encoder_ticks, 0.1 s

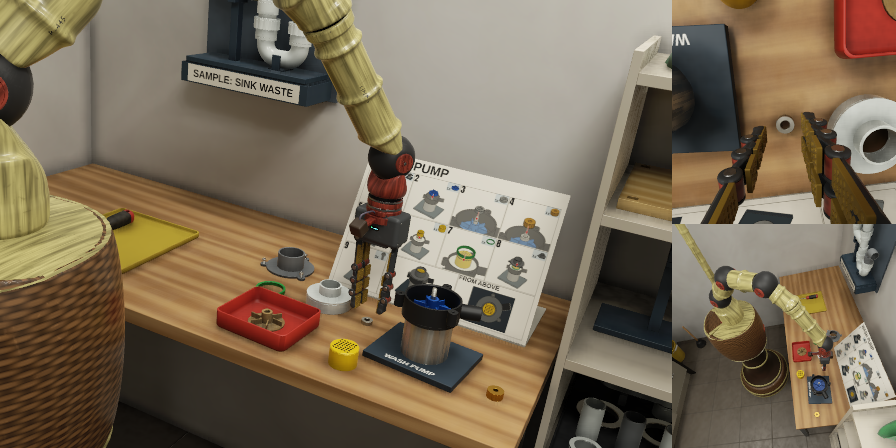R joints 37 41 34 70 0 35 -27, 553 -389 53, 0 0 -100, 18 98 0, 36. Torso joints 309. Base. Camera -635 -738 666, 88 32 -36, 38 -92 11
2467,2516,2430,2843,2052,2450,1743,36,309,0,0,2048

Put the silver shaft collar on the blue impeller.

2466,2534,2433,2833,2052,2438,1744,36,309,0,0,2048
